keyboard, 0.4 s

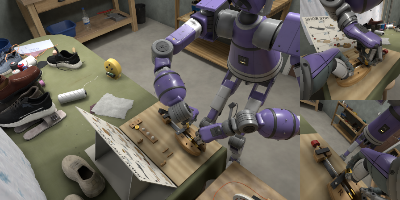R 111 787 667, 2 100 3, 53 -3 85, 12, tips 15 32 124, 24 59 125, 6 60 125, -10 42 56. L 156 792 603, -28 87 40, 93 14 34, 0, tips 15 -42 124, 22 -51 125, 4 -49 125, -12 -48 120. Base. Camera 1595, -5 68 73, 100 8 0

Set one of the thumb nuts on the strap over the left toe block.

R> f1 w1 x12 index -1 -1 0 ring 0 1 -1
